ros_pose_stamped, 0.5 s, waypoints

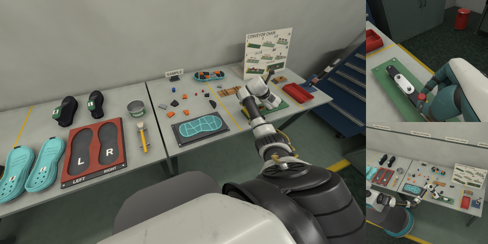R 380 -699 68, 28 -49 -82, -87 -49 0, 5, tips 15 30 125, 16 56 126, 7 45 62, -10 42 56, -22 41 51. Base. Camera 83 -32 601, 53 -21 -82, -35 -94 1
pose: {position: {x: 0.3804, y: -0.6988, z: 0.0682}, orientation: {x: 0.825, y: -0.482, z: 0.255, w: 0.149}}
gripper: {position: 0.0052}
thumb: {thumb_x: 0.0154, thumb_y: 0.0305, thumb_z: 0.1245}
index: {index_x: 0.0161, index_y: 0.0562, index_z: 0.1259}
middle: {middle_x: 0.0068, middle_y: 0.0452, middle_z: 0.0625}
ring: {ring_x: -0.0104, ring_y: 0.0424, ring_z: 0.0562}
little: {little_x: -0.0219, little_y: 0.0414, little_z: 0.0512}
base: {forward: 0.0000, left: 0.0000, turn_left: 0.000}

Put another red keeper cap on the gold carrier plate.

pose: {position: {x: 0.3823, y: -0.6992, z: 0.0591}, orientation: {x: 0.823, y: -0.482, z: 0.263, w: 0.148}}
gripper: {position: 0.0000}
thumb: {thumb_x: 0.0159, thumb_y: 0.0429, thumb_z: 0.1212}
index: {index_x: 0.0182, index_y: 0.0446, index_z: 0.1217}
middle: {middle_x: 0.0067, middle_y: 0.0448, middle_z: 0.0631}
ring: {ring_x: -0.0101, ring_y: 0.0423, ring_z: 0.0562}
little: {little_x: -0.0214, little_y: 0.0412, little_z: 0.0511}
base: {forward: -0.0001, left: 0.0001, turn_left: 0.000}
